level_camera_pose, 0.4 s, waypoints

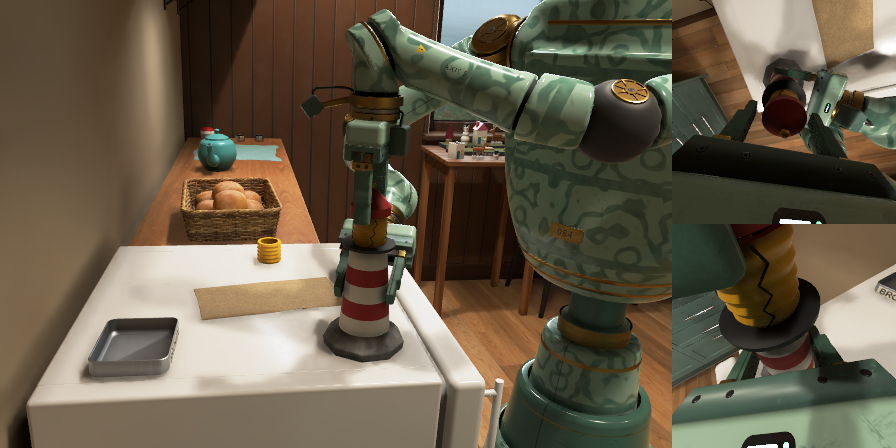R 54 334 750, -22 43 -87, -97 -1 24, 63. L 55 215 760, 1 100 1, 32 -1 95, 72. Base. Camera 421, 1 30 95, 100 -4 0
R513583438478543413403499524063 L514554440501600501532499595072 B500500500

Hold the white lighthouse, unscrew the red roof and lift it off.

R513584438478544413403499524053 L514554440501600501521499598042
